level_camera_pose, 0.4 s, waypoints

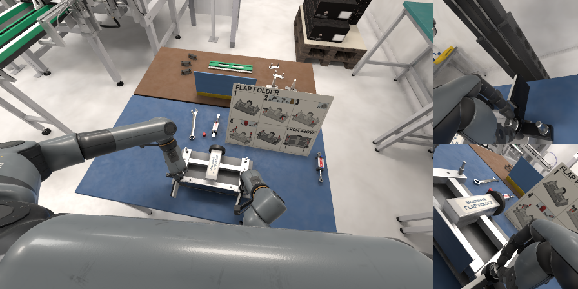R 116 686 205, 0 100 6, -15 -6 99, 0, tips 16 40 121, 24 54 122, 6 45 64, -14 43 56. L -162 693 255, 4 100 -4, -48 6 88, 1, tips 15 -34 123, 25 -59 125, 6 -44 64, -13 -42 57. Base. Head 4 60. Camera 778, 0 87 50, 100 0 0
R529672301500600506485494599000t500500500i500500500m500500500r500500500 L460673314504600496452506588001t500500500i500500500m500500500r500500500 B500500500 E500500

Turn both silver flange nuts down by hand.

R529673301500600505485495599000t504516494i499485493r500499501 L460673314503600496452505588000t506485495i499515494 E503499
